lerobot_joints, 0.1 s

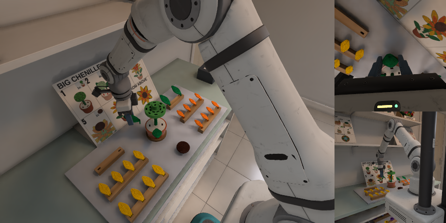R joints 4 41 94 -5 48 -47, 624 -57 127, -6 -7 -100, 72 -69 0, 39. Torso joints 581. Base. Camera 218 222 644, 43 -55 -71, -78 -63 2
{"j1.pos": 4.2, "j2.pos": 41.2, "j3.pos": 94.3, "j4.pos": -5.5, "j5.pos": 47.7, "j6.pos": -46.7, "grip.pos": 35, "t1.pos": 580.8, "forward.pos": 0.0, "left.pos": 0.0, "turn_left.pos": 0.0}

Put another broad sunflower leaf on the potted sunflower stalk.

{"j1.pos": 4.4, "j2.pos": 41.1, "j3.pos": 94.7, "j4.pos": -5.6, "j5.pos": 47.5, "j6.pos": -46.8, "grip.pos": 0, "t1.pos": 580.8, "forward.pos": 0.0, "left.pos": 0.0, "turn_left.pos": 0.0}
